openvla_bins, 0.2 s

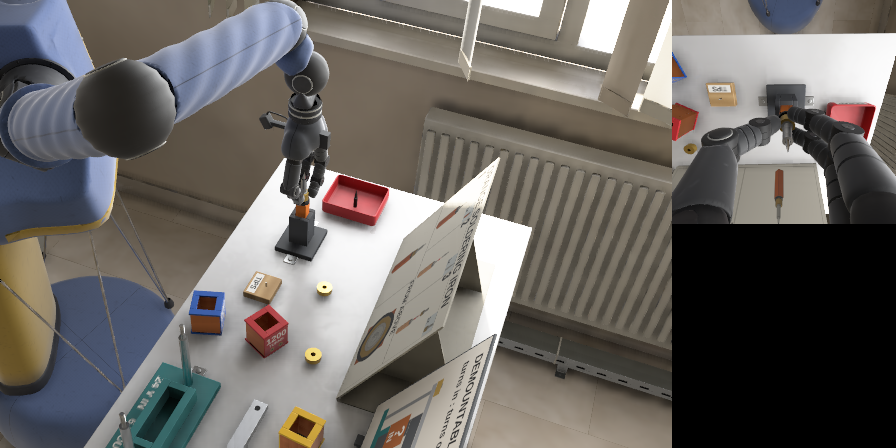R -65 -63 1577, -6 73 68, 42 -60 68, 7, tips 0 -15 176, 15 14 178, -15 16 177. Camera 1182, 5 -73 -69

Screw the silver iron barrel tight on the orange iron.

127 128 129 123 181 177 0 128 128 128 128 128 128 128 128 128
